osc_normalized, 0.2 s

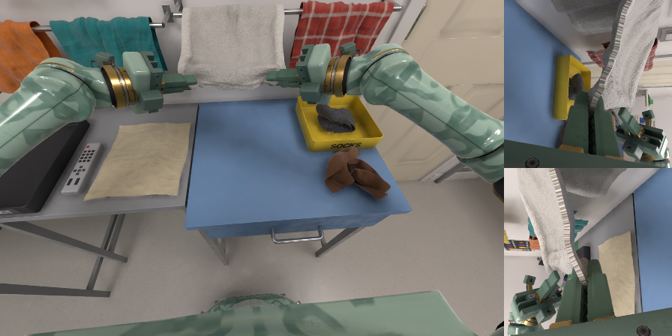R 574 -89 1045, 55 78 -30, 17 -45 -88, 3. L 578 95 1043, 55 -78 -30, -17 -45 88, 3. Base. Head -5 55. Camera 172 -6 1282, 57 -5 -82, -9 -100 0

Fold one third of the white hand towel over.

[-0.099, -0.001, 0.088, 0.083, 0.122, -0.025, 1.00, -0.099, 0.004, 0.088, -0.086, 0.118, 0.025, 1.00, 0.000, 0.000, 0.000, 0.000, 0.000]
